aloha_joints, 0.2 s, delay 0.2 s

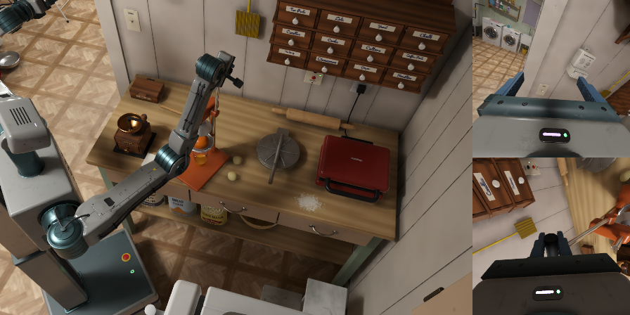R joints 89 -15 64 17 -106 -91, 766 2 545, 61 45 -66, -61 -26 -74, 24. L joints 60 110 127 65 -83 -107, 339 552 649, 83 56 -7, 54 -77 34, 110. Torso joints 713. Camera 210 -903 1517, 33 48 -82, 86 -51 5
[1.050, 1.926, 2.223, 1.133, -1.450, -1.861, 1.00, 1.561, -0.256, 1.121, 0.296, -1.854, -1.588, 0.22, 0.713]

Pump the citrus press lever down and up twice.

[1.053, 1.924, 2.225, 1.133, -1.452, -1.862, 1.00, 1.534, -0.251, 1.205, 0.297, -1.847, -1.594, 0.58, 0.713]
